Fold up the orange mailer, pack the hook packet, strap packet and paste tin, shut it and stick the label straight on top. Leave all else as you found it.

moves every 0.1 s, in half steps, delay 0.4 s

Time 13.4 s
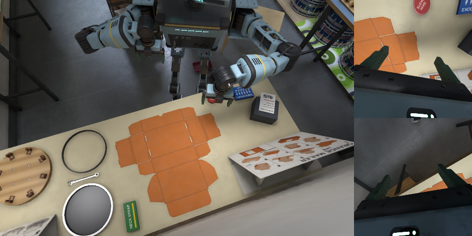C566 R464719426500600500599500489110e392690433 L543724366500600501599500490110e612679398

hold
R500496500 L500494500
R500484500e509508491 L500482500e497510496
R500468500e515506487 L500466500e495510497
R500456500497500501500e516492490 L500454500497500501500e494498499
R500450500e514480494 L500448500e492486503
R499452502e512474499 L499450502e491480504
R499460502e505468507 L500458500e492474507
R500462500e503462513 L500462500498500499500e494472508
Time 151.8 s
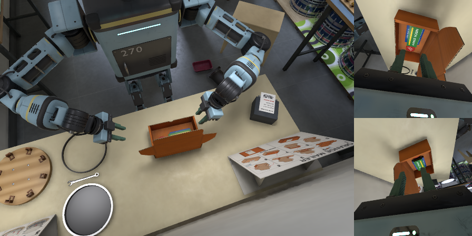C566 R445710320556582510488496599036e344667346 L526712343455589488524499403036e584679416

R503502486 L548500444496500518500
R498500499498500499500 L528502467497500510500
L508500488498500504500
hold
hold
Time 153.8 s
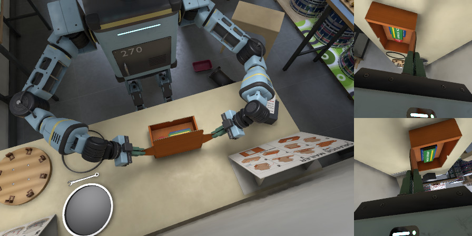C566 R461722308565574516476500597002e359676338 L536721325435574484523500403002e579686410

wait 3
R500498500
hold
hold
R497502505500516500500 L499500506500484500500
R496504512500532500500 L496502512500466500500
R496504521499544502500 L493502519500456500500e531496558
R497506523501550503500 L490502520500450500500
R502506523504552502500e480506513 L488502519502446501500
R504508522504552502500e493532510 L487502516502446501500
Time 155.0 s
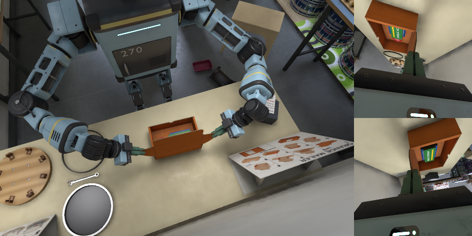C566 R461722309567574508488500599002e356675340 L535721326437574476535499406002e581687415

R506508523504552502500e507550508 L486502515502448501500
R508508520504548502500e518554504 L485502513502452501500e503514521
R510508516504542502500e527546500 L487502509504458502500e494524508
R509508513504538502500 L487500507504462502500
R510508512503536504500 L488500505502462501500
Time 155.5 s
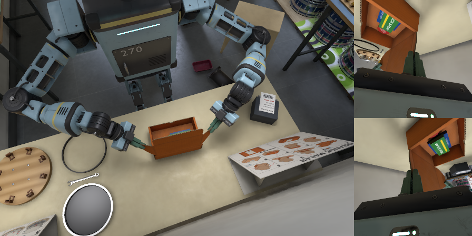C566 R462721314563574476535501594002e351679343 L532721331456574449575499433002e588685429

R510510512503536504500 L487502504502462501500
R512510513502536501500 L487502504502464501500
R512510513500536500500 L487502504500464500500
R513510511499536502500 L485502504500462500500
R515512514497544501500 L482504504497456501500
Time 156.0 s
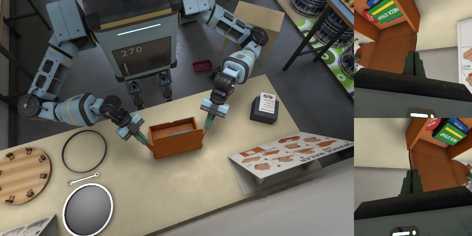C566 R464721318550573454567500574002e359688342 L528721333477574436594499465002e586690430

R520514519494556499500 L477506506492446503500
R519518521487556494500 L475508510484444501500
R513522522481544493500e577538512 L478512513478452500500e449552477
R505526525475528492500e547530514 L484516519471470499500e469542504
R499528524470516492500 L488518523467486495500
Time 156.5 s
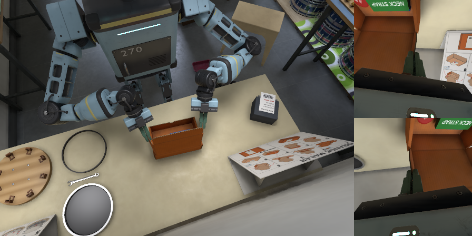C566 R467721322529570435591500541002e378698341 L524722335505571429600499505002e578700423

R495534524468506493500 L492522525463496493500
R491536522464500496500 L494524526462502490500
R489540521462498496500 L496528525462504487500
R490542520462498496500e492536530 L496530522462504487500e499518551
R492540516466498496500e490542538 L497528519465504489500e496514538
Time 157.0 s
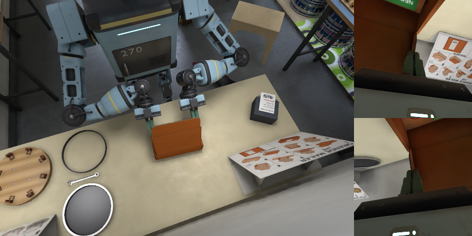C566 R469726329518547414598496518002e388707345 L520726340526548416595502530002e570712426

R491536513471498499500e487542538 L497524514471504490500e495512529
R494526508481500502500e490530529 L497516510481502493500
R496516504
L499500502
L500500500
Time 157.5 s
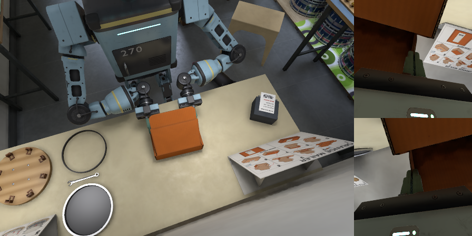C566 R467734334524513404597497523002e385715352 L519734346526514404597501526002e570717438

R500500500500500500500
hold
hold
hold
hold
R500502500500500500514
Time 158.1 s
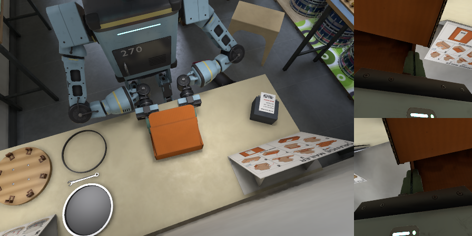C566 R467734334524509403597497524002e385717354 L519735346525510404597501526002e569718439

hold
hold
hold
R497502510499502502500
R491504531500502504500e496524525
R487504547e489536539
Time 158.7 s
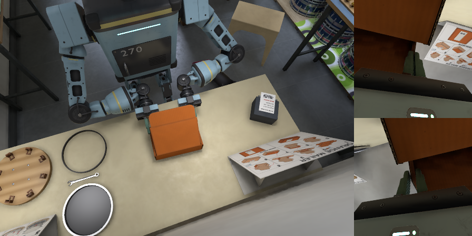C566 R467735334524510404597497524016e384717354 L519735346525511404597501526002e569718439

R487500547e487536543
R487492525507496504500e473520531
R482480487521484508500e445486499
R475478452533474514500e417446465
R471490432542468519500e401422457 L500500500497500501500
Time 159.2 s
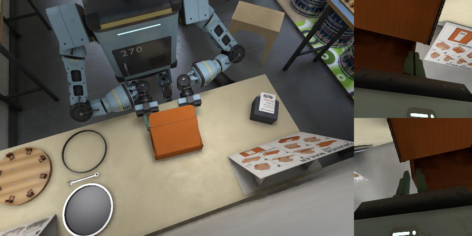C566 R465735341523510403597499523016e383723360 L519735346525511404597501526002e569718439

R471498432544464520500e400416468
R478496446542468523500e424418469
R486490462539470524500e454418462
R495478470538472526500e477418457
R500466487538474530500e503422454
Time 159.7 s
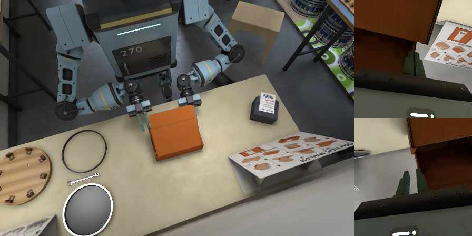C566 R460732333539538416591502542016e362710355 L519735346526511404597500526002e569718439

R508446502535476533500e525424450
R509440509535476533500
R510438512538474537500
R510432512540472540500
R520432514536468540540
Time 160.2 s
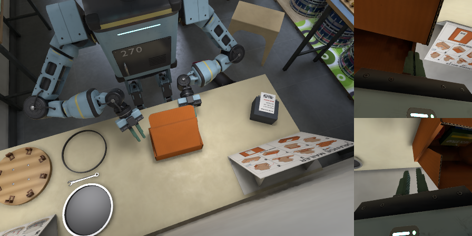C566 R457726324543572446575504566016e358689343 L519735346525511404597501525002e570718439

R544440524528456538540 L500500500
R569456532516448535540
R587472537506444528538
R595484539501442521500
R595486539498442517500
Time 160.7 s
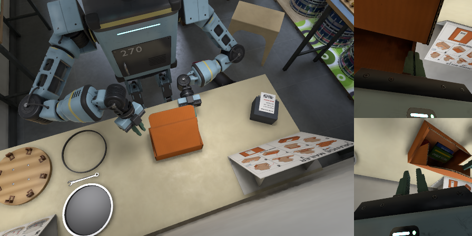C566 R461709327523596483552503585024e377672332 L519735346525511404597501526002e569718439

R594490536496444516500e614468514
R587502532496448513500e604474521
R570518522496458512500e580490520
R538544505e541514512
R512552499
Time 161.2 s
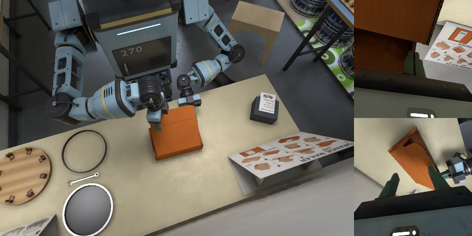C566 R485702337507600494501506600070e410663332 L519735346525511404597501526002e569718439

R497544505498500499500
R495540511496502498500
R496542513
R497544510
R498546504
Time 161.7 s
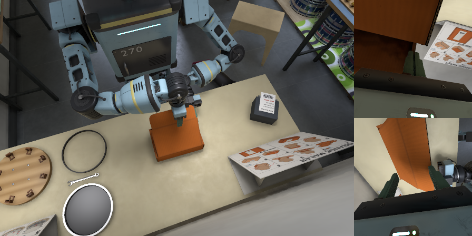C566 R497709342501600495475505597072e421665335 L519735346527511404596500527002e569718439

R499544497
R500540491
R501534485
R502526483
R501522485
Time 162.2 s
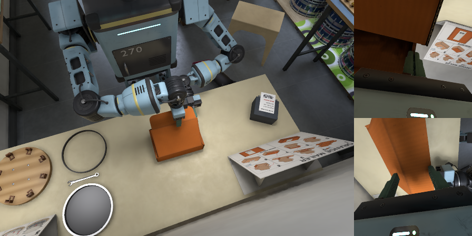C566 R496719346501600494475506597070e420671335 L519735346526510404596500527002e569718439

hold
hold
hold
hold
hold
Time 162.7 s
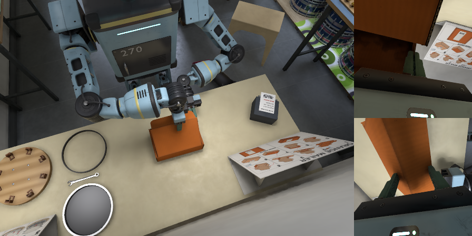C566 R497725343501600493476507597070e420673335 L519735346526511404596500526002e569718439

L496496500497502501514
hold
hold
hold
L500500509
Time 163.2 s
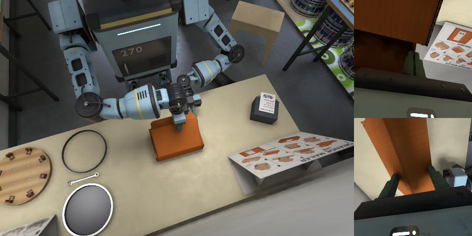C566 R497725343501600493476507597070e420673335 L519735346526511404596500526002e569718439

L494496530
L488496546
L488496546
L501490525507506499500
L523478494522516500500e553444502
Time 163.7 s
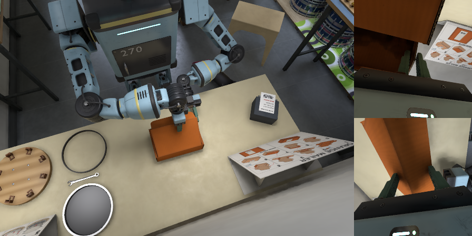C566 R497725343502600493476507597071e420673335 L518735348525510404597501526016e569718441

L543478468535526502500e575410493
L551494456541532503500e574396495
R497504496 L552512454544534502484e563398496
L545518455542528505500e546408485
L537522458539522511500e530426477
